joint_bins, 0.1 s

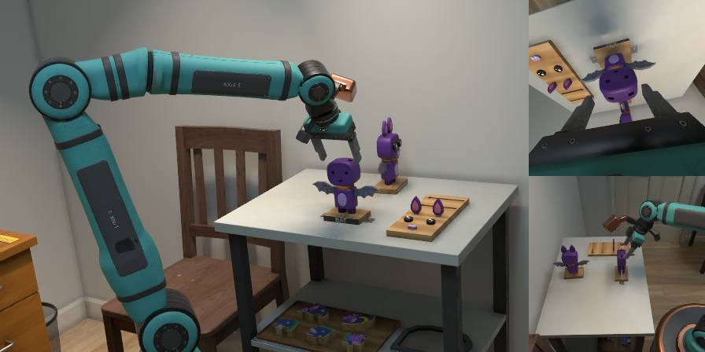R joints 54 -18 120 20 59 -49, 398 -350 172, 44 -10 -89, 22 98 0, 84. Camera -1239 -808 642, 89 36 -28, 35 -93 -10

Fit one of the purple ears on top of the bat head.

135 133 124 130 129 120 196
